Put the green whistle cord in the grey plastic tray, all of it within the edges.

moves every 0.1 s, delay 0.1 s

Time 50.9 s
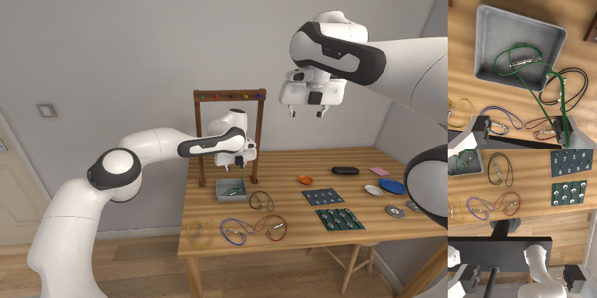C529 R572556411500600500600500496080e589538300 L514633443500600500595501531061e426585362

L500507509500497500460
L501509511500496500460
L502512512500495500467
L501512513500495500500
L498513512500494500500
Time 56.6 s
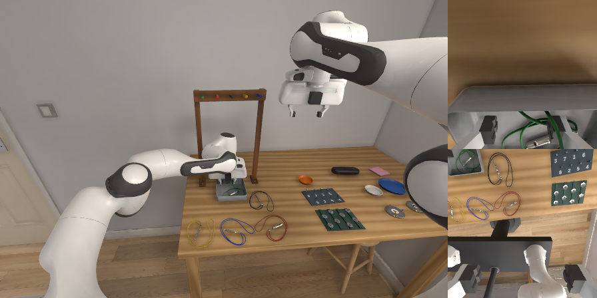C529 R572556411500600500600500496080e589538300 L505667457500600500600500505048e426602367

L503499496501500495500
L504497493501499491500e474498503
L505496491501499487500
L505496491502499486500
L505496491502499486500
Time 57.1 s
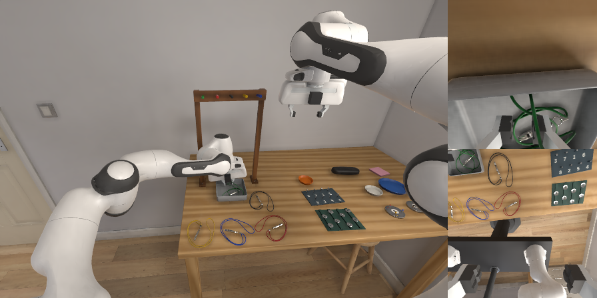C529 R572556411500600500600500496080e589538300 L507666454517598504598482506018e414601368

L506494492502499484500
L505493493502499482500
L506490493502500481500
L506488494502500481500
L505486495502500482500e474517498
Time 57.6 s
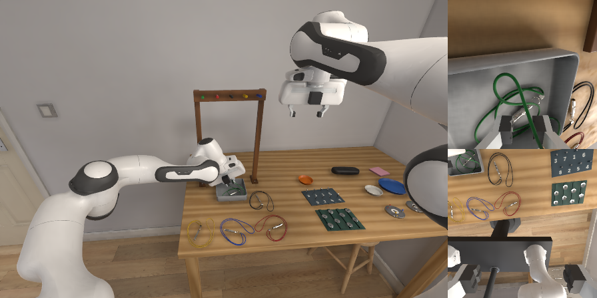C529 R572556411500600500600500496080e589538300 L510661450547588508588452505018e398604367

L505485496502500482500
L505482497503499481500
L505479498503499481500
L504477499503500482500
L504478501502501482500e489513497
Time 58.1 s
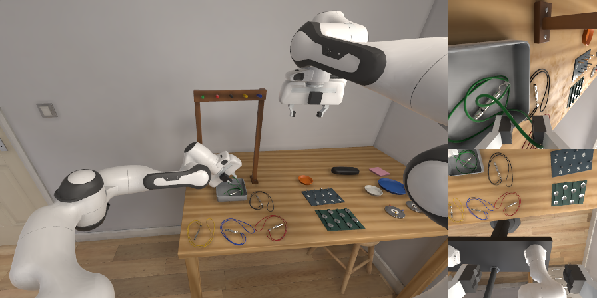C529 R572556411500600500600500496080e589538300 L513650448574566513567426502018e387613366

L503482501502501481500e492513498
L503487501503500482500e493518498
L503491501503499482500e495524498
L504492501503500482500e497526498
L503493500502500485500e498523498
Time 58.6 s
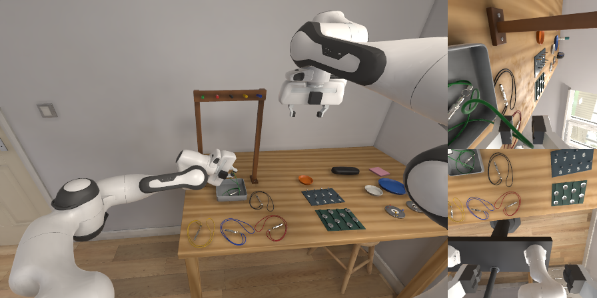C529 R572556411500600500600500496080e589538300 L515642448592537515538408497018e384623365

L501495500501500490500e499517498
L501497500501500495500
L500499501
hold
hold
hold
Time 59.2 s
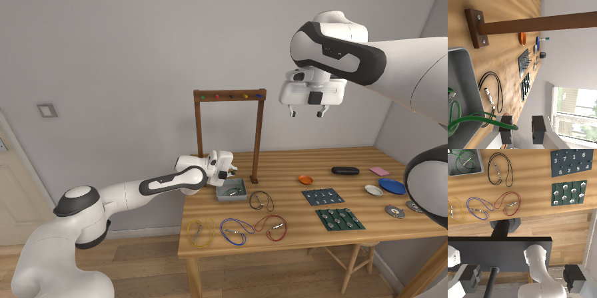C529 R572556411500600500600500496080e589538300 L515641448595528516529404496018e384628364

L500500500500500500482
hold
hold
hold
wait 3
L500502500499500503500
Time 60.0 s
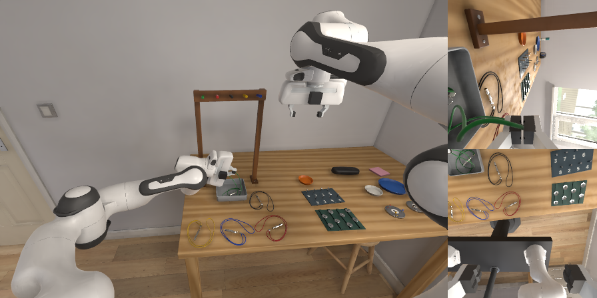C529 R572556411500600500600500496080e589538300 L515641448595528516529404496002e384628364

L499505500498500507500e501477503
L498506500498500512500e503462503
L496507500497500515500
L496508501497499517500
L496511501497500517500
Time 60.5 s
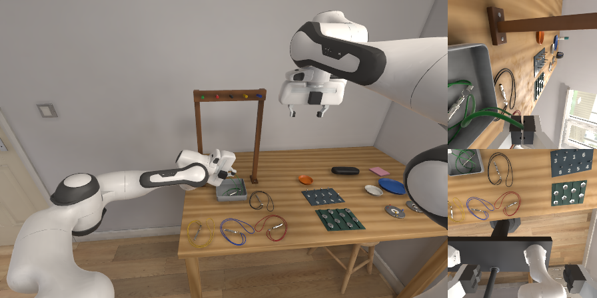C529 R572556411500600500600500496080e589538300 L514645449586549515549413500002e386610365

L496515501497499517500
L495520501497497517500
L496521500497496517500
L496520501497495517500
L495518501497495517500
